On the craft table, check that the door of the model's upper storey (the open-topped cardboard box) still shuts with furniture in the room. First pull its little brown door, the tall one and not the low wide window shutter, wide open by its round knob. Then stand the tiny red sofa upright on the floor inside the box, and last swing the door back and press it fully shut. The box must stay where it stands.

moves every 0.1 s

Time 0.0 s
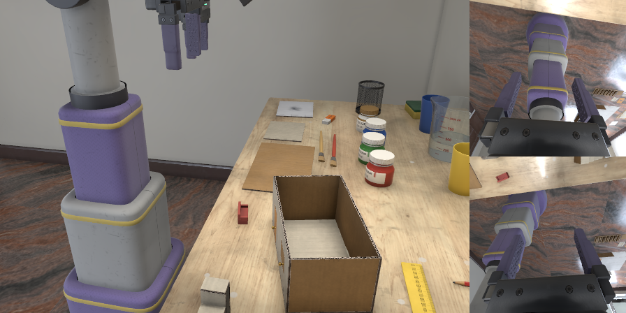C526 R483531385500600500477500403068e427477376 L480544460500600500477500403068e467499515

R499499502 L499499501
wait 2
R499498501e502503499 Le502504499
Re501506499 L499499502
Re501507499 Le503508499
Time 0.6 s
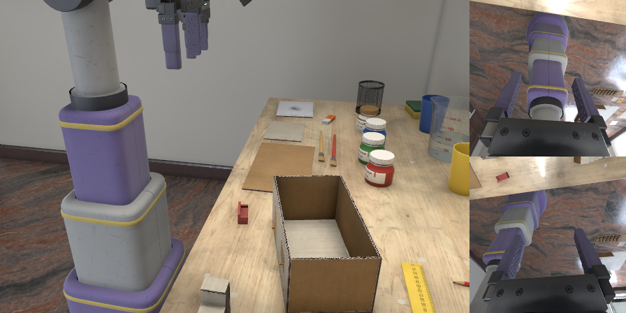C526 R483531385500600500477500403068e427478376 L480544460500600500477500403068e467501515

Re502507498 Le503509498
Re502508498 Le504510498
Re502509498 L499499501e505512497
Re502511497 Le505513497
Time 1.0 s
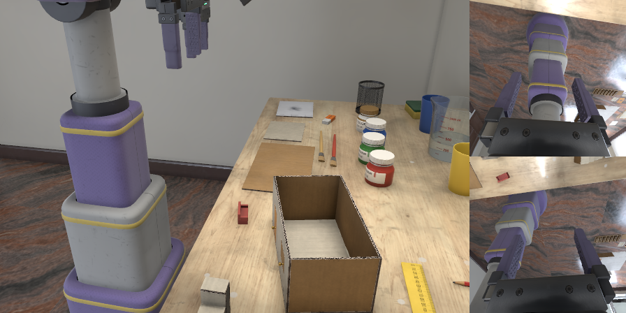C526 R483531385500600500477500403068e427481374 L480544460500600500476500403068e468505514

Re503512498 Le505515496
Re503513497 Le506516495
Re503514497 Le506517495
Re504514498 Le508516495
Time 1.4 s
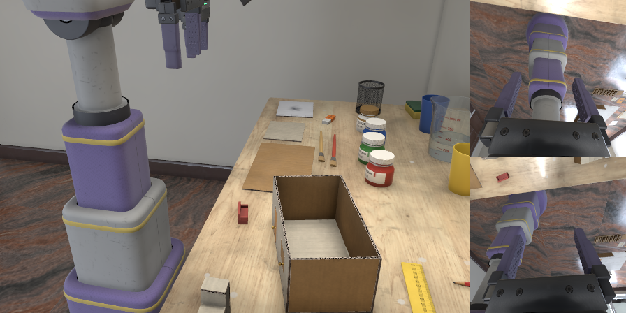C526 R483530385500600500477500403068e428487373 L480544460500600500477500403068e470512513

Re504515498 Le516510497
Re504515498 Le524504499
Re505515498 L500499501e526501499
Re505516498 Le524500498
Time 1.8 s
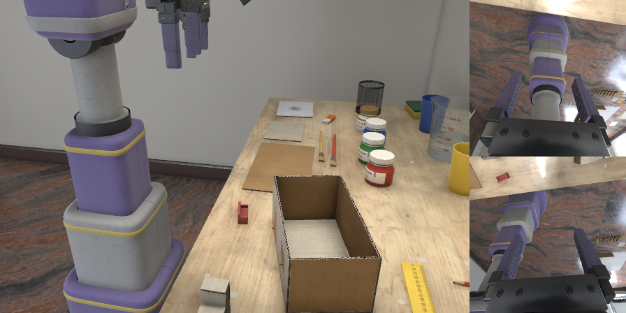C526 R483530385500600500477500403068e429493372 L481544460500600500476500403068e479516513

Re506516499 Le521500498
Re506515499 Le519500498
Re507515499 Le517501497
Re507516499 Le515502497
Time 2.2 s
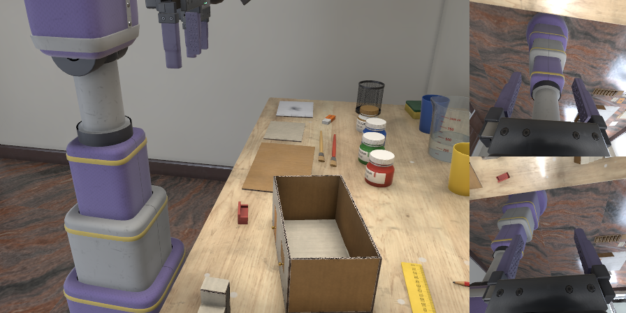C526 R483530385500600500477500403068e431499371 L481544460500600500476500403068e487516512

Re508515499 L499500502e513503496
Re507513498 Le512503496
Re506509497 L499500501e512503496
Re505506497 Le511503495
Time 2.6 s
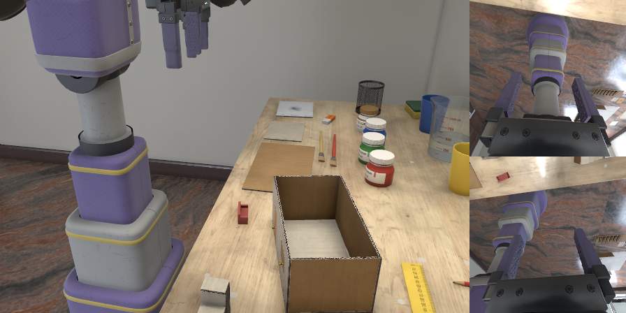C526 R483530385500600500477500403068e433504370 L481544460500600500477500403068e493517510

Re505506497 L499500501e510504495
Re505506498 Le508504496
Re504504498 Le506503497
R499501502e503502499 Le505502498
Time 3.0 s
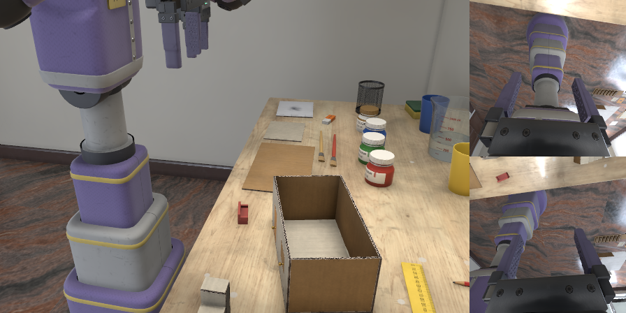C526 R483530385500600500477500403068e434506369 L481544460500600500477500403068e496519508

Re503502499 L499501501e504502499
Re503502499 Le503501499
hold
hold
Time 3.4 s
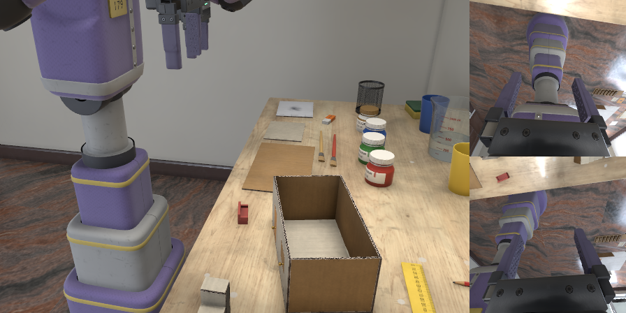C526 R483531385500600500476500403068e435506368 L481544460500600500476500403068e498519508

hold
hold
R499501501e502503500 L499501502e501502500
R499505501e503507500 L499506502e501505500
R499511501e503513500 L499512501e502511500
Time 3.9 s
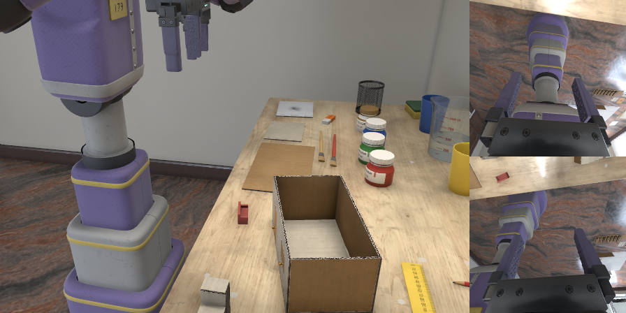C526 R483532385500600500477500403068e435507368 L481545460500600500477500403068e498520508

R499517502e503519500 L499517501e502517500
R499523502e502522500 L499522502e502521501
R499527501e501524500 L499527502e501523502
R499524501e501523500 L499525501e501522501
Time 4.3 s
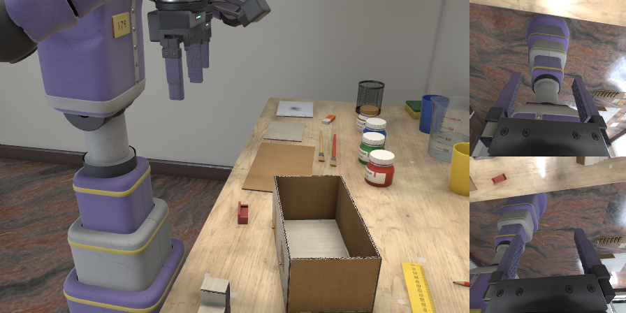C526 R483542385500600500477500403068e434516368 L481556460500600500476500403068e498529508

R499519502e503520500 L499519501e502519500
R499517502e503519500 L499517501e502518500
R498517501e503519500 L499517501e502518500
R498517501e503519500 L499517501e502518500
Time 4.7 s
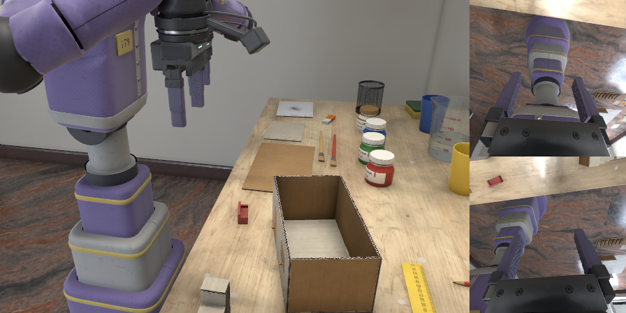C526 R483550385500600500477500403068e434525368 L481564460500600500476500403068e499537508

R499517501e503518500 L499517501e503517500
R499518502e503519500 L499518502e503518500
R499518502e504520500 L499519502e503519500
R499519501e504521500 L499519501e503520499
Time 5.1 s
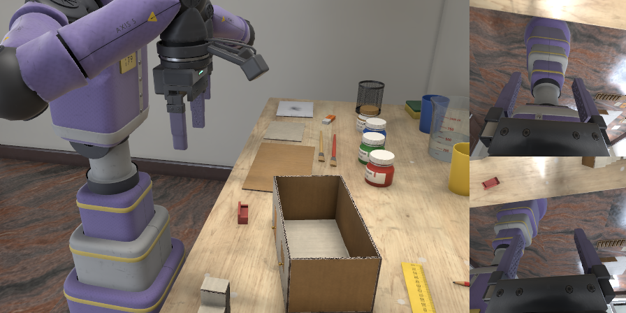C526 R483559385500600500477500403068e434533367 L481572460500600500477500403068e500545508

R499519501e503521500 L499519501e503520499
R499518501e503521500 L499518501e503519499
R499517501e503520500 L499518501e503518499
R499515502e504519499 L499515501e504516499
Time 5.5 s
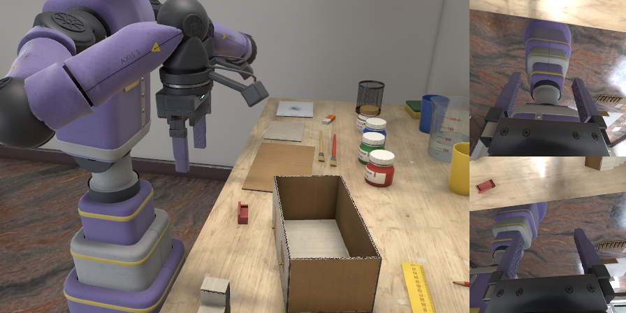C526 R483567385500600500477500403068e435541367 L481581460500600500477500403068e501554507

R499509502e505516500 L499509501e504512498
R498503501e504509500 Le503505499
hold
hold
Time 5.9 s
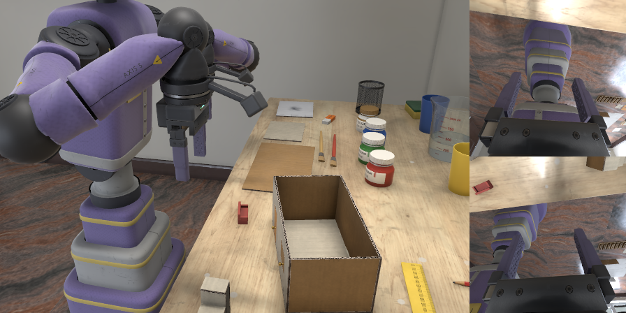C526 R483569385500600500477500403068e435545367 L481583460500600500477500403068e503556506

hold
L499501502
R501502503500499499460
R507510508501498495460 L499500501
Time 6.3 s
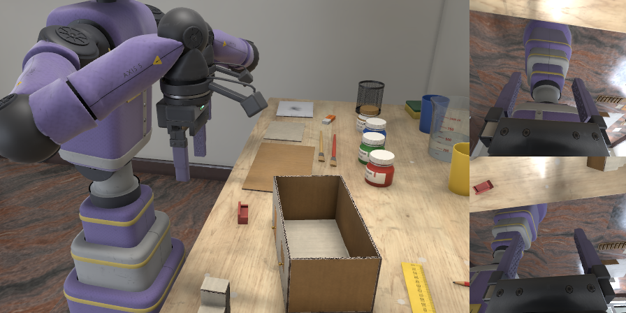C526 R483570385500600500477500403068e435545367 L481583460500600500477500403068e503557507

R513519513503497490460
R519527518505495486460
R524532521506494483469e492508500
R526535523507494481500
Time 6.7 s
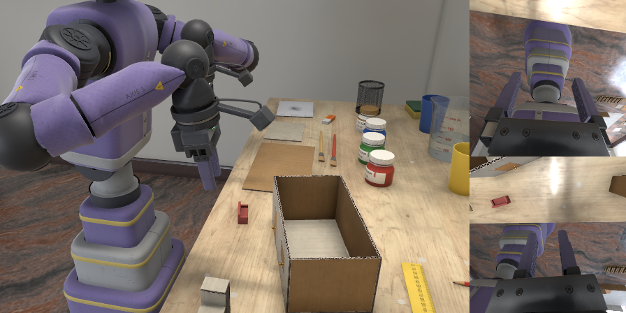C526 R491581392519598508485510402020e433548367 L480583460500600500477500403068e503557506

R526535523508495481500
R526535523509496482500
R525535522509496483500
R520536518507497486500
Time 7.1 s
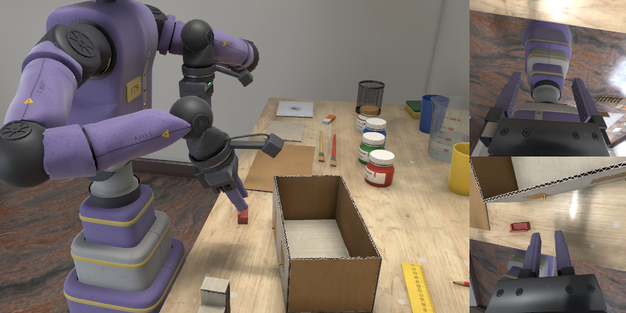C526 R503597402542588522496526403018e432556368 L481583460500600500477500403068e503557506

R515533513505499490500
R509526508503500494500
R504518504
R500509502
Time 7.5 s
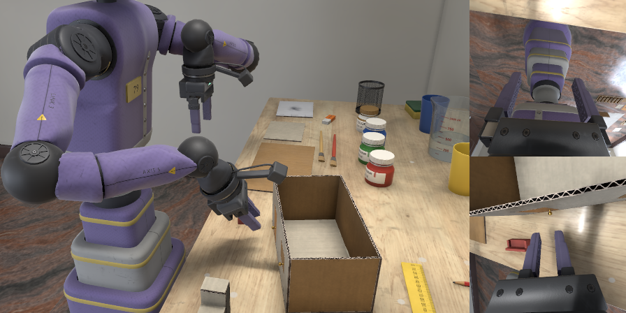C526 R508609406550582527500531405018e433563371 L481583460500600500476500403068e503557506

R499502501
hold
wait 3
R499499502
hold
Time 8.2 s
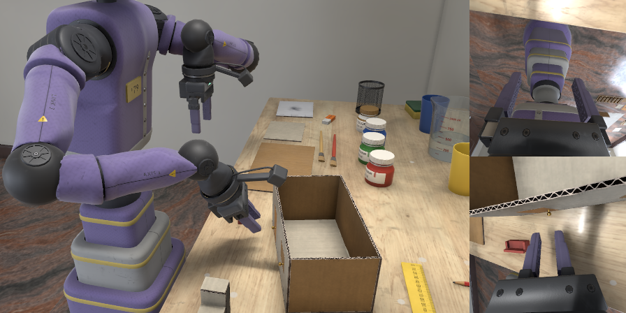C526 R508610406550582527500531405018e433563371 L481583460500600500477500403068e503557506

hold
hold
R504502501
R509505501
R510505501
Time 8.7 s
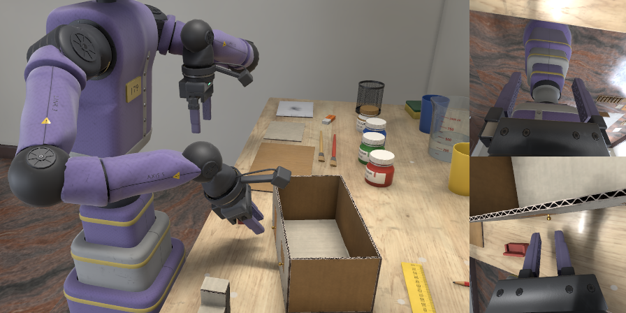C526 R510611406550582527500531405018e434565372 L480583460500600500476500403068e503557506

R508504500
R507502500
R506501501
hold
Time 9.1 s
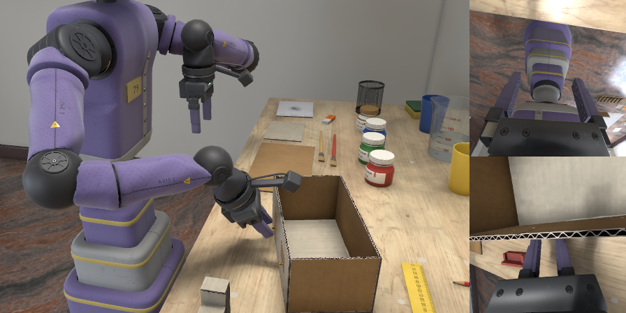C526 R514613405550582527500531405018e437567374 L481583460500600500477500403068e503557506

hold
hold
R500499501500500500497
R500499501500500500496
hold
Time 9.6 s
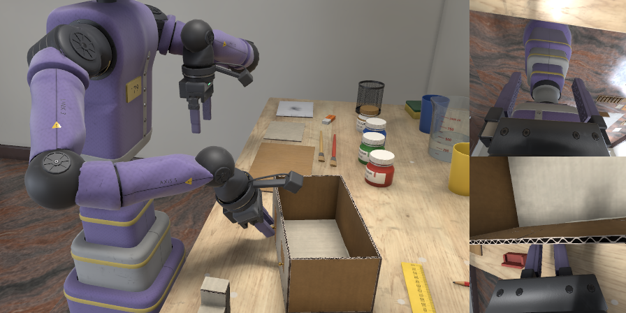C526 R514613405550582527500531405014e438567374 L481583460500600500476500403068e503557506

R499499501500500499497
hold
R499500502500500500497
hold
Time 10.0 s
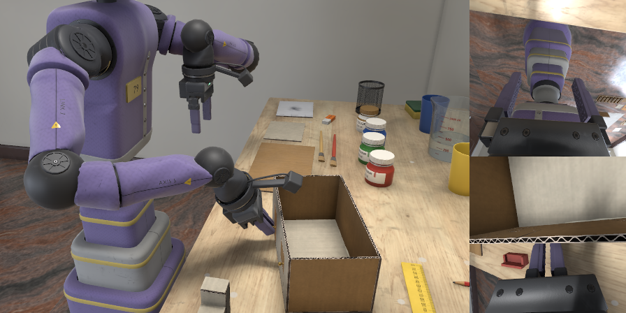C526 R514613406550582527500531405006e437567374 L480583460500600500476500403068e503557506

R499499501499500500497
hold
hold
R498499501500502501500
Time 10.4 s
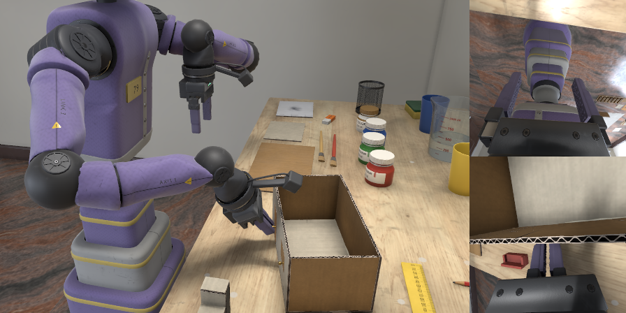C526 R514613406550582526500531405004e437567374 L481583460500600500477500403068e503557506

R497499502500507501500
R496499503500513502508
R494499504501516503500
R494499504501517504500
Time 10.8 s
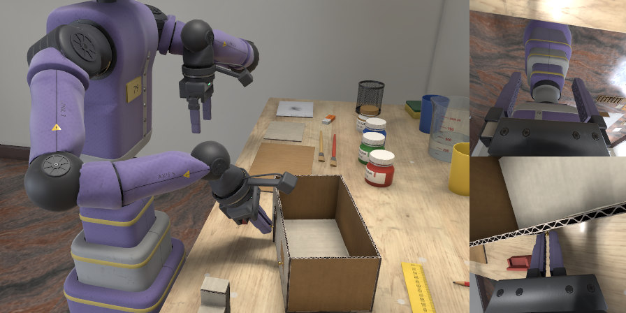C526 R512613406551584518483531407005e437568375 L480583460500600500476500403068e503557506

R495499504501517504500
R496499504501517503500
R496499505501517503500
R495499505501517503500
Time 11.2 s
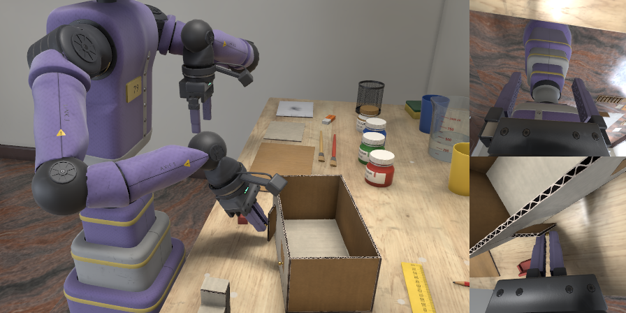C526 R511613408550586506457531415005e438572377 L481583460500600500477500403068e503557506

R495499505502518503500
R496499506502518503500
R497499506502517503500
R497499506502517502500e510506508
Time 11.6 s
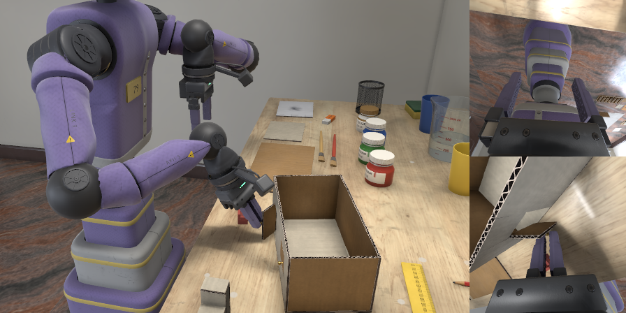C526 R509612410546589496435531431005e441576381 L481583460500600500477500403068e503557506

R497499506503517502500
R498499506503517502500
R498500507503517502500
R498499507503517502500
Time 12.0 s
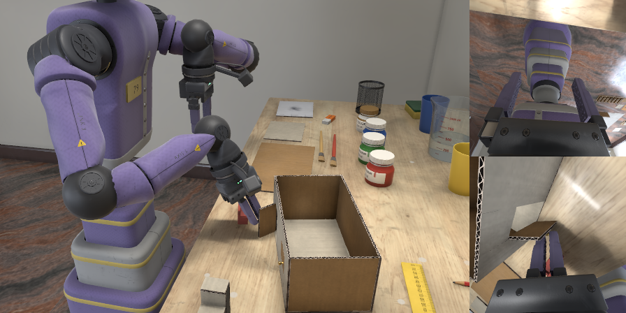C526 R509612412541590488418531452005e444579385 L481583460500600500477500403068e503557506

R498499506503517502500
R499499506503517501500
R500499506503517501500
R500499507503517501500
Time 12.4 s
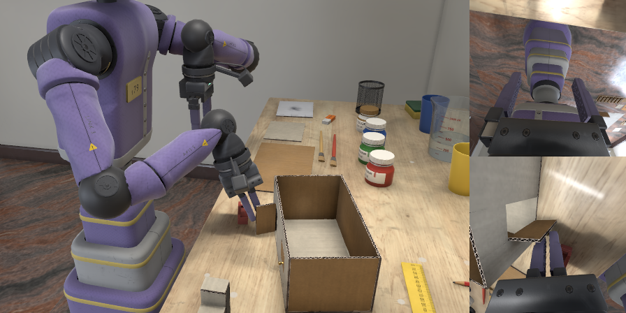C526 R508612414535592482408531477005e448582391 L481583460500600500477500403068e503557506

R500499507503517500500
R501499506503518500500
R501499505503518500500
R501499505503516499500
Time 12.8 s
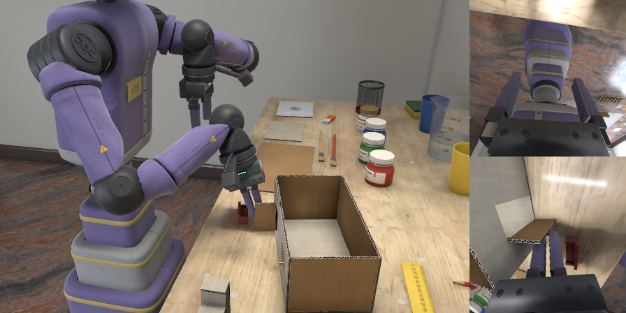C526 R509612416529593478405531504005e451585397 L481583460500600500477500403068e503557506

R501499505503512499500
R501499503502508499500
R500499502501504500500
hold
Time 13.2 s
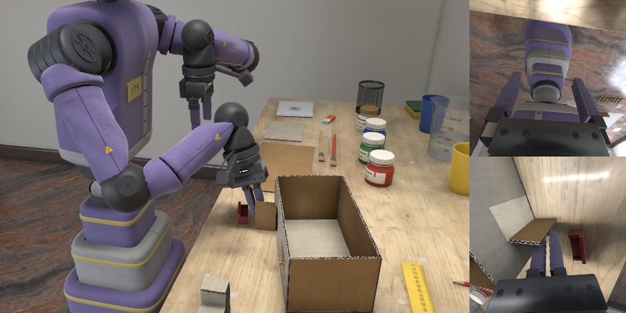C526 R510612418527594477407531518005e452586400 L481583460500600500476500403068e503557506

hold
hold
R499500500500500500521
hold
hold
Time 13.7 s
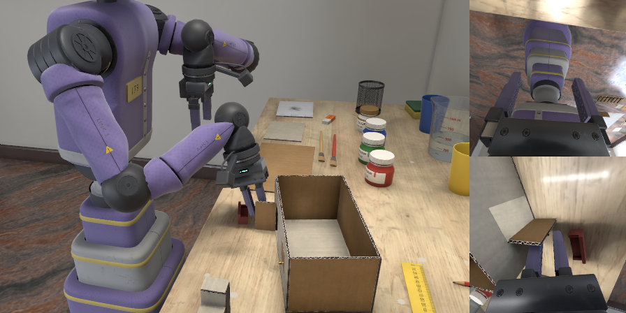C526 R510612418526594477407531518013e452586400 L481583460500600500476500403068e503557506

hold
R498495505500496500500
R496489512500488500500e505495496
R494487515501479501500
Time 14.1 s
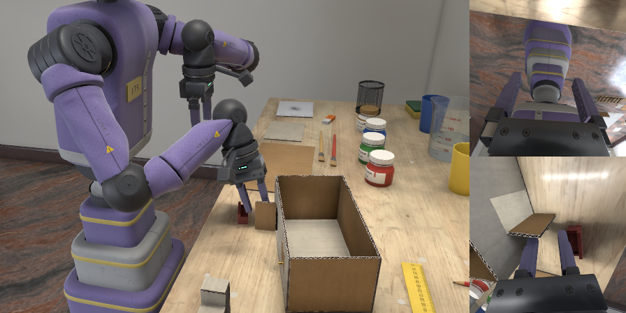C526 R509610420528594479405531510026e453585399 L481583460500600500477500403068e503557506

R493488512501472502500
R493492508501468503500
R494495505501466504500
R496496503501465504500
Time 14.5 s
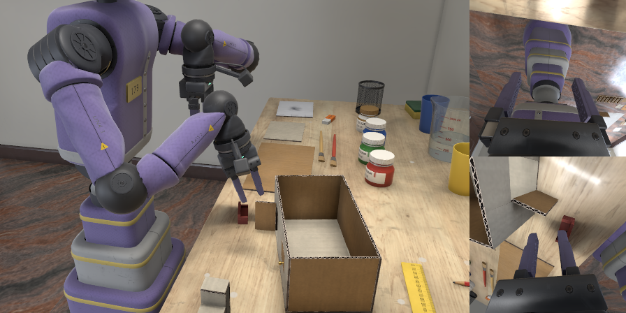C526 R506607424530595494409527467026e452582393 L481583460500600500476500403068e503557506

R496497503500466504500
R496497503500466504500
R497497502499466504500
R497498502499466504500
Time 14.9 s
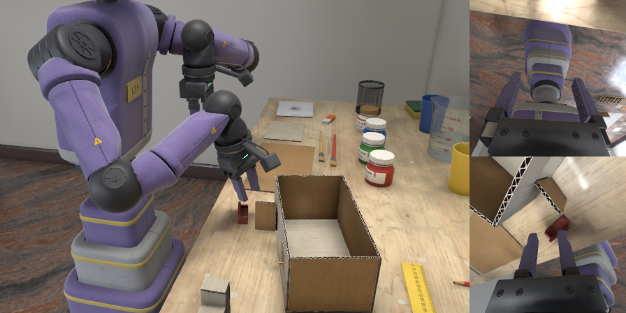C526 R505606425523597508437521425026e452578388 L481583460500600500477500403068e503557506

R498498502499466503500
R498498502498466503500
R497498502497466503500
R497498502497466502500
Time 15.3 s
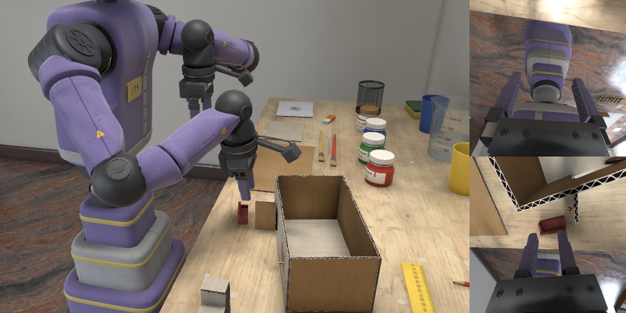C526 R504605425514598515476518405026e455574387 L481583460500600500477500403068e503557506

R498498502497466502500
R498498502496466501500
R497498502496466501500
R497498502496466501500
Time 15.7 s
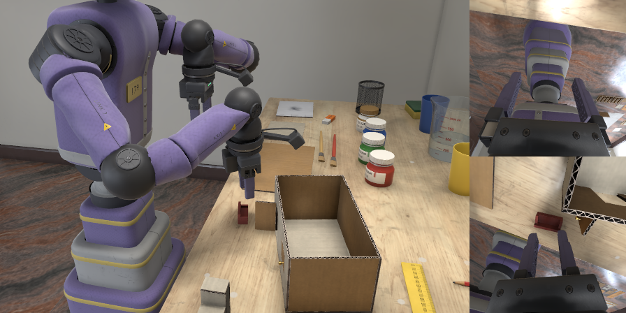C526 R504605426503599513532512406026e459571387 L481583460500600500476500403068e503557506

R498498502496466500500
R498498502496466499500
R497498502496467499500
R497498501497467499500
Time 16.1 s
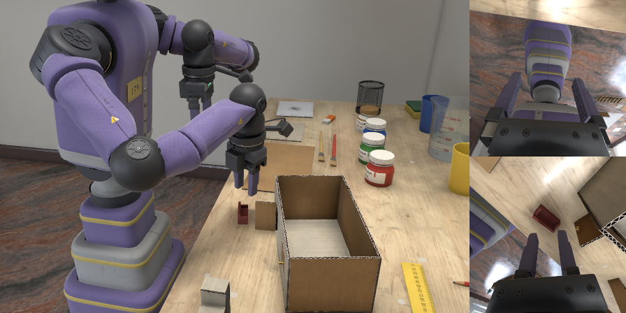C526 R503604426498600507575507434026e462568387 L481583460500600500476500403068e503557506

R498499501497466498500
R498500502497467498500
R498501502497469498500
R498503502498474497500
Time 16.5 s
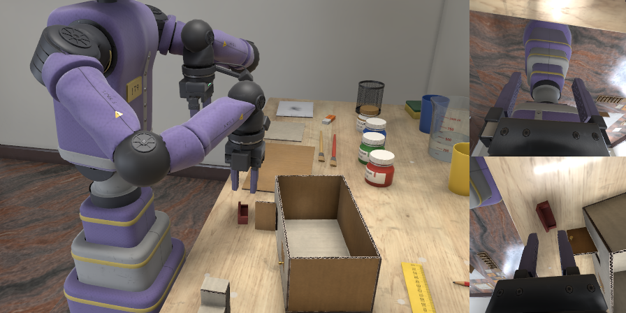C526 R503604427498600502598502478026e464566387 L481583460500600500476500403068e503557506

R498506501499482498500
R498506501499490499500
hold
hold
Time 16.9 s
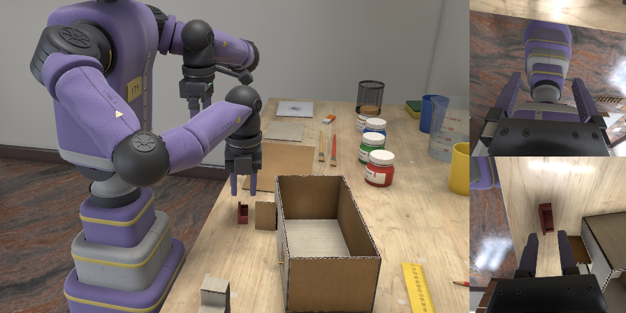C526 R502607427500600500600500496026e463566387 L481583460500600500476500403068e503557506

hold
R498509501500500500512
R498519501500501500500
R498521501
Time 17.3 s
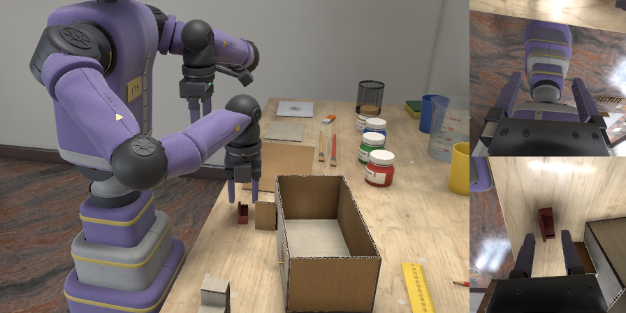C526 R502612427500600500600500495038e462568388 L481583460500600500477500403068e503557506

R498519501
R499517500
R499514500
R499508501
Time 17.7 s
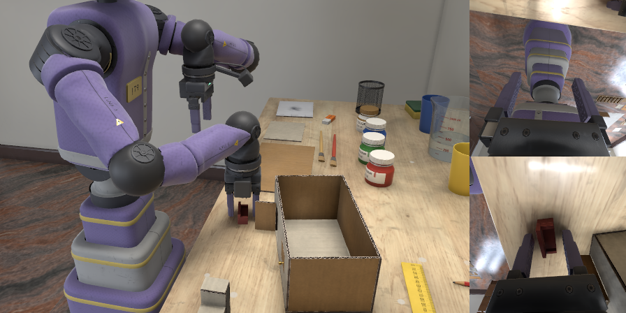C526 R502620427500600500600500495038e461571389 L481583460500600500476500403068e503557506

hold
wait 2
R499499500500500500497
hold
hold
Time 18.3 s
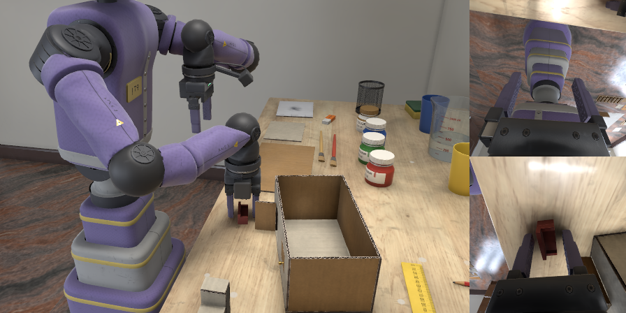C526 R502620427500600500600500495035e461571389 L481583460500600500476500403068e503557506

R499499501500500500497
hold
R499499500500500500497
hold
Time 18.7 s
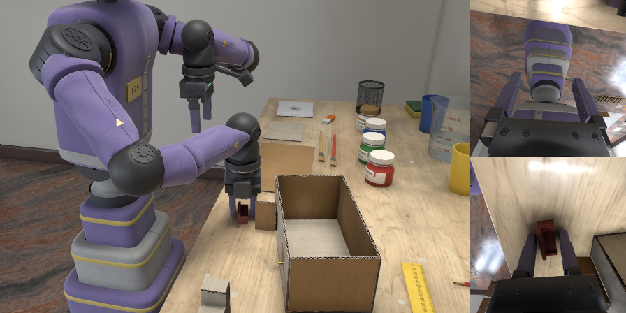C526 R502620427500600500600500495029e461571389 L481583460500600500477500403068e503557506

R499499501500500500497
hold
R499499501500500500497
hold
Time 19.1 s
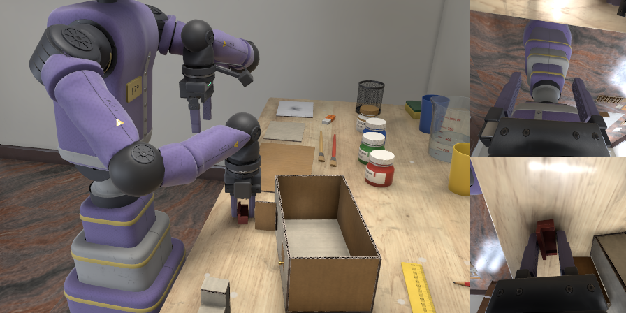C526 R502620427500600501600501495023e461571389 L481583460500600500477500403068e503557506

R499500500499500499497
hold
R499499501500500500497
hold
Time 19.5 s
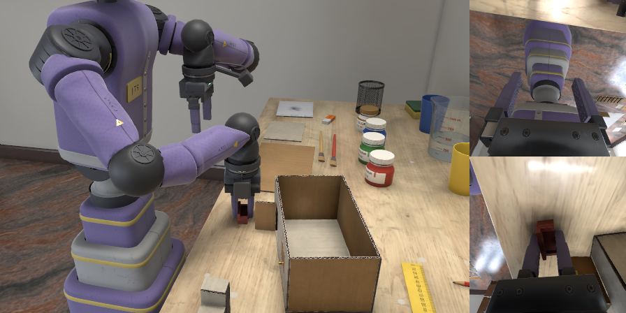C526 R502620427500600500600500495019e461571389 L481583460500600500476500403068e503557506

R499499500500500500497
R499493500
R500481500
R502469499
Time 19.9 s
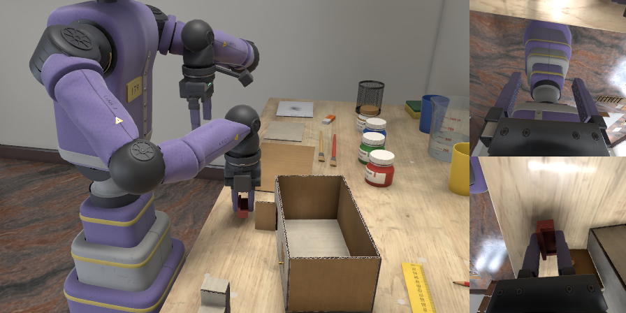C526 R502616427500600500600500495019e461570388 L481583460500600500476500403068e503557506

R505459496
R508454493500499500500e513475495
R510452492e515466494
R514456488500499501500e514463495
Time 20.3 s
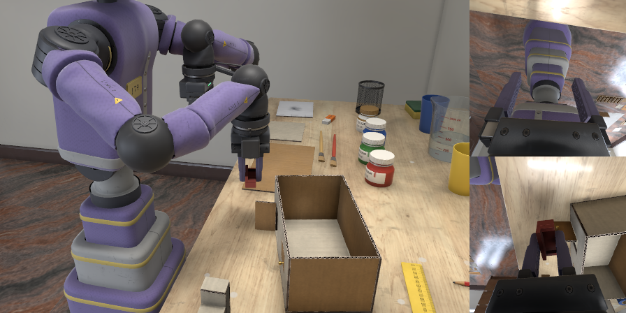C526 R506595423500600500600500496019e466559385 L481583460500600500477500403068e503557506

R520462483e512463497
R528474478500499500500e511472502
R534491473e510486507
R535502471e513493512
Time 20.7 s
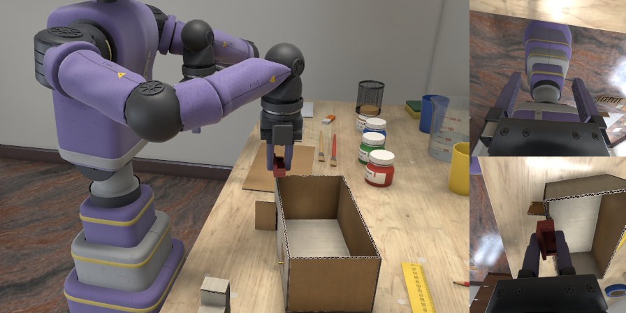C526 R518586414499600501600501498019e470548386 L481583460500600500477500403068e503557506

R534506473
R527506477499499498500
R518505484
R509503491
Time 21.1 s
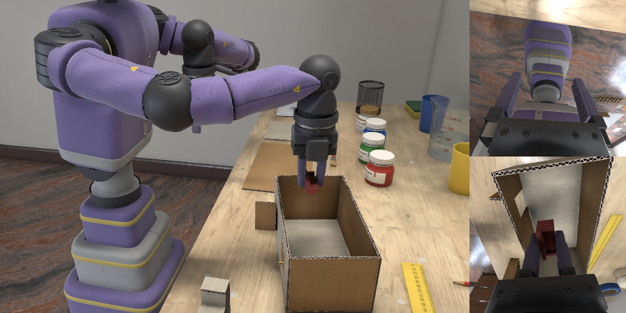C526 R531589404500600501600500498019e475546391 L481583460500600500476500403068e503557506

R503501497
hold
R498500501
hold
R498507501
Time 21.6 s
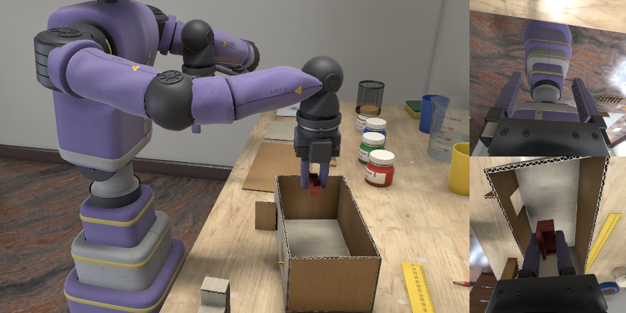C526 R532589403500600500600500499019e476546392 L481583460500600500476500403068e503557506

R498519501
R498531501
R498538502
R497539501499500500500
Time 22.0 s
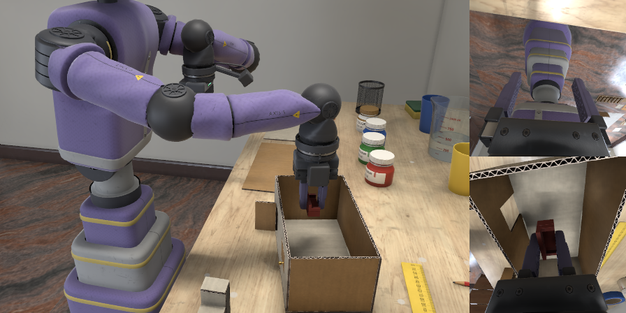C526 R532600403500600501600500498019e476552394 L481583460500600500477500403068e503557506

R497537501
R498531501
R498521502
R497513501
